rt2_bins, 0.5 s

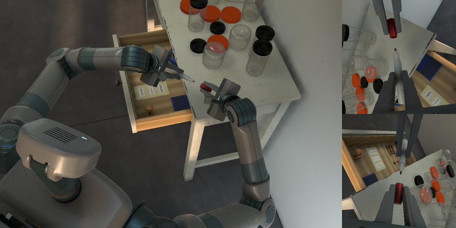R 643 -78 947, 47 65 -60, 79 0 62, 17. L 644 38 946, 59 -30 -75, -79 0 -62, 16. Camera -58 -324 2012, 44 24 -87, 52 -85 3

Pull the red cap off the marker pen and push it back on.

0 128 152 128 128 128 128 255 128 128 128 128 128 128 255
